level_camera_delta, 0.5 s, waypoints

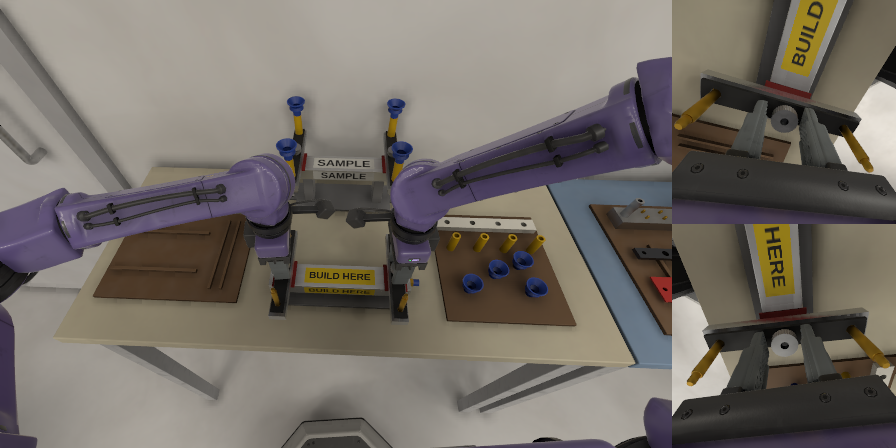R 117 519 296, 0 100 0, -2 0 100, 38. L -102 519 306, 0 100 0, 7 0 -100, 38. Base. Camera 1464, 0 79 61, 100 0 0

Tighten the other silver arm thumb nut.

R500500500500390500500 L500500499500395500500 B500500499
